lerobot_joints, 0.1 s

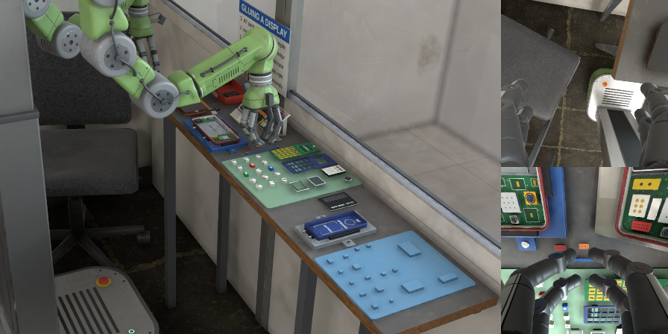R joints -5 3 26 82 114 143 122, 501 -202 33, 1 -16 -99, 100 4 0, 13, tips 18 -16 147, 18 12 147, -18 12 147, -18 -12 146. L joints 23 -35 59 92 67 -156 140, 352 314 78, 0 0 -100, 12 -99 0, 126, tips 18 74 147, 18 -74 147, -18 -74 147, -18 74 147. Torso joints 740. Base. Camera -405 -1746 961, 43 76 -49, 88 -47 5
{"right_j1.pos": -4.7, "right_j2.pos": 2.9, "right_j3.pos": 25.5, "right_j4.pos": 82.4, "right_j5.pos": 114.0, "right_j6.pos": 143.3, "right_j7.pos": 122.4, "right_grip.pos": 10, "right_thumb_x.pos": 18.4, "right_thumb_y.pos": -16.4, "right_thumb_z.pos": 146.6, "right_index_x.pos": 18.4, "right_index_y.pos": 12.3, "right_index_z.pos": 146.8, "right_middle_x.pos": -18.4, "right_middle_y.pos": 12.5, "right_middle_z.pos": 146.6, "right_ring_x.pos": -18.4, "right_ring_y.pos": -11.9, "right_ring_z.pos": 146.4, "left_j1.pos": 23.3, "left_j2.pos": -35.4, "left_j3.pos": 59.4, "left_j4.pos": 91.8, "left_j5.pos": 66.8, "left_j6.pos": -155.7, "left_j7.pos": 140.1, "left_grip.pos": 100, "left_thumb_x.pos": 18.4, "left_thumb_y.pos": 74.0, "left_thumb_z.pos": 146.6, "left_index_x.pos": 18.4, "left_index_y.pos": -74.1, "left_index_z.pos": 146.5, "left_middle_x.pos": -18.4, "left_middle_y.pos": -74.1, "left_middle_z.pos": 146.5, "left_ring_x.pos": -18.4, "left_ring_y.pos": 74.1, "left_ring_z.pos": 146.5, "t1.pos": 740.0, "forward.pos": 0.0, "left.pos": 0.0, "turn_left.pos": 0.0}

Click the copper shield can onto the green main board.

{"right_j1.pos": -4.7, "right_j2.pos": 2.9, "right_j3.pos": 25.5, "right_j4.pos": 82.4, "right_j5.pos": 114.0, "right_j6.pos": 143.3, "right_j7.pos": 122.4, "right_grip.pos": 4, "right_thumb_x.pos": 18.4, "right_thumb_y.pos": -12.4, "right_thumb_z.pos": 146.5, "right_index_x.pos": 18.4, "right_index_y.pos": 11.3, "right_index_z.pos": 146.8, "right_middle_x.pos": -18.4, "right_middle_y.pos": 11.5, "right_middle_z.pos": 146.6, "right_ring_x.pos": -18.4, "right_ring_y.pos": -10.9, "right_ring_z.pos": 146.4, "left_j1.pos": 23.3, "left_j2.pos": -35.4, "left_j3.pos": 59.4, "left_j4.pos": 91.9, "left_j5.pos": 66.8, "left_j6.pos": -155.7, "left_j7.pos": 140.1, "left_grip.pos": 100, "left_thumb_x.pos": 18.4, "left_thumb_y.pos": 74.0, "left_thumb_z.pos": 146.6, "left_index_x.pos": 18.4, "left_index_y.pos": -74.1, "left_index_z.pos": 146.5, "left_middle_x.pos": -18.4, "left_middle_y.pos": -74.1, "left_middle_z.pos": 146.5, "left_ring_x.pos": -18.4, "left_ring_y.pos": 74.1, "left_ring_z.pos": 146.5, "t1.pos": 740.0, "forward.pos": 0.0, "left.pos": 0.1, "turn_left.pos": 0.0}
